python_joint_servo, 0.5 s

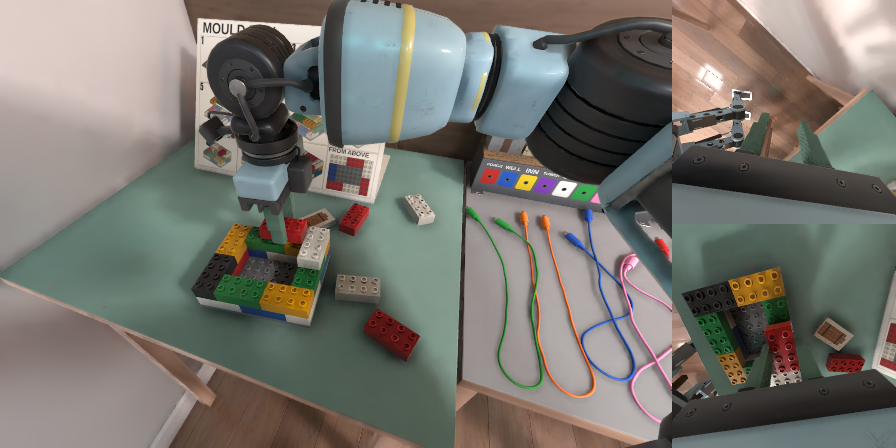R joints 137 10 -96 81 -75 89 3, 532 1 73, -1 0 -100, 92 -39 -1, 31. L joints 139 80 -76 120 108 -113 -48, 378 400 151, 0 0 -100, 100 -5 0, 41. Torso joints 315. Base. Head -11 44. Camera 223 -16 369, 70 -14 -70, -20 -98 0
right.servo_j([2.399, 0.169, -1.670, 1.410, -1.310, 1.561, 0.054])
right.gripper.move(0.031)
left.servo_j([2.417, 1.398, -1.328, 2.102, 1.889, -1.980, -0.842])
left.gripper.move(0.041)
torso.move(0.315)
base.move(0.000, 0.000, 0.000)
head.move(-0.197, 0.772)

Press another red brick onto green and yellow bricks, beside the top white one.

right.servo_j([2.389, 0.176, -1.676, 1.421, -1.320, 1.550, 0.058])
right.gripper.move(0.000)
